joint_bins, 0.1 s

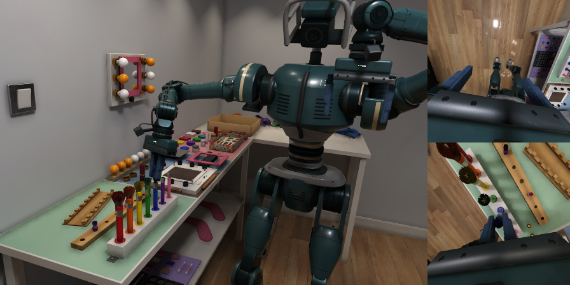R joints 28 80 -36 119 69 -77 47, 400 -384 165, 23 -3 -97, -19 -98 -1, 17. L joints 133 43 -102 107 -56 98 -117, 379 173 438, 0 0 -100, 0 -100 0, 110. Torso joints 459. Base. Camera 1166 226 556, -85 -45 -27, -48 88 5

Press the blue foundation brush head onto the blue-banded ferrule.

127 128 127 127 127 130 127 0 128 127 128 127 128 128 128 255 128 128 128 128
